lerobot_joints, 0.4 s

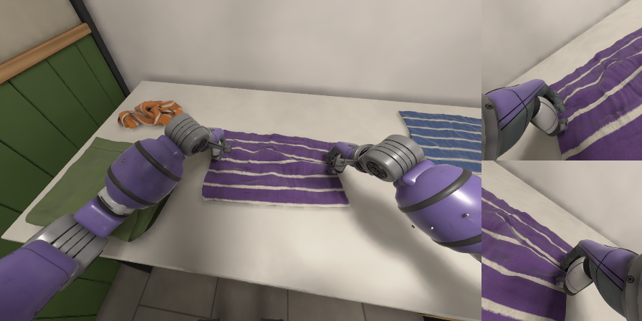R joints 42 52 -25 116 28 -70 48, 500 -275 813, 3 5 -100, 99 -15 2, 2, tips 17 44 118, 20 59 123, 4 64 123, -13 66 122. L joints 61 24 -42 102 20 -77 38, 554 69 814, 1 -6 -100, -99 15 -2, 12, tips 16 -38 121, 21 -63 124, 4 -66 124, -13 -66 122. Torso joints 406. Base. Head 0 52. Camera 170 0 1279, 62 0 -79, 0 -100 0
{"right_j1.pos": 41.6, "right_j2.pos": 52.3, "right_j3.pos": -25.3, "right_j4.pos": 115.6, "right_j5.pos": 28.0, "right_j6.pos": -69.9, "right_j7.pos": 48.3, "right_grip.pos": 2, "right_thumb_x.pos": 17.2, "right_thumb_y.pos": 44.4, "right_thumb_z.pos": 118.3, "right_index_x.pos": 20.3, "right_index_y.pos": 59.1, "right_index_z.pos": 122.7, "right_middle_x.pos": 3.8, "right_middle_y.pos": 64.0, "right_middle_z.pos": 122.9, "right_ring_x.pos": -12.6, "right_ring_y.pos": 65.8, "right_ring_z.pos": 121.6, "left_j1.pos": 60.6, "left_j2.pos": 23.9, "left_j3.pos": -42.3, "left_j4.pos": 102.4, "left_j5.pos": 19.8, "left_j6.pos": -76.9, "left_j7.pos": 37.7, "left_grip.pos": 13, "left_thumb_x.pos": 15.9, "left_thumb_y.pos": -37.5, "left_thumb_z.pos": 121.3, "left_index_x.pos": 20.9, "left_index_y.pos": -63.2, "left_index_z.pos": 123.9, "left_middle_x.pos": 3.7, "left_middle_y.pos": -66.4, "left_middle_z.pos": 124.1, "left_ring_x.pos": -12.8, "left_ring_y.pos": -65.7, "left_ring_z.pos": 121.5, "t1.pos": 406.0, "forward.pos": 0.0, "left.pos": 0.0, "turn_left.pos": 0.0, "pan.pos": 0.0, "tilt.pos": 52.0}

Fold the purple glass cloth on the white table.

{"right_j1.pos": 41.5, "right_j2.pos": 52.3, "right_j3.pos": -25.3, "right_j4.pos": 115.5, "right_j5.pos": 28.0, "right_j6.pos": -69.8, "right_j7.pos": 48.3, "right_grip.pos": 13, "right_thumb_x.pos": 15.7, "right_thumb_y.pos": 33.4, "right_thumb_z.pos": 123.0, "right_index_x.pos": 21.1, "right_index_y.pos": 62.8, "right_index_z.pos": 124.6, "right_middle_x.pos": 3.8, "right_middle_y.pos": 63.6, "right_middle_z.pos": 124.0, "right_ring_x.pos": -12.6, "right_ring_y.pos": 63.1, "right_ring_z.pos": 121.6, "left_j1.pos": 60.6, "left_j2.pos": 23.9, "left_j3.pos": -42.3, "left_j4.pos": 102.2, "left_j5.pos": 19.9, "left_j6.pos": -76.8, "left_j7.pos": 37.7, "left_grip.pos": 13, "left_thumb_x.pos": 15.6, "left_thumb_y.pos": -35.4, "left_thumb_z.pos": 122.3, "left_index_x.pos": 21.0, "left_index_y.pos": -62.4, "left_index_z.pos": 124.3, "left_middle_x.pos": 3.7, "left_middle_y.pos": -63.3, "left_middle_z.pos": 124.6, "left_ring_x.pos": -12.8, "left_ring_y.pos": -61.3, "left_ring_z.pos": 121.6, "t1.pos": 406.0, "forward.pos": 0.0, "left.pos": 0.0, "turn_left.pos": 0.0, "pan.pos": 0.0, "tilt.pos": 52.1}
